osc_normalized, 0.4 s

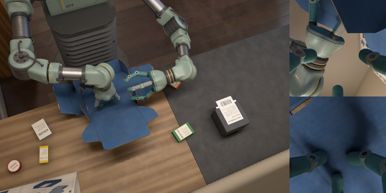R 530 -26 855, 1 0 -100, -50 87 0, 33, tips 0 -26 144, 20 12 144, -21 12 144. L 572 74 982, -7 -98 -16, 59 8 -80, 68, tips 0 42 147, 36 -21 147, -37 -21 147. Base. Camera 1010 -112 2024, -34 20 -92, 37 93 6

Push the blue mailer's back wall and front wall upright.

[0.000, 0.000, 0.000, 0.000, 0.000, 0.000, 0.17, 0.000, -0.038, 0.014, 0.034, 0.019, 0.009, -0.030, 0.021, 0.008, -0.001, 0.002, 0.000, 0.000, 0.000, 0.000, 0.04, 0.000, 0.000, 0.000, 0.000, 0.000, 0.000, 0.000, 0.000, 0.000, 0.000, 0.000, 0.000]
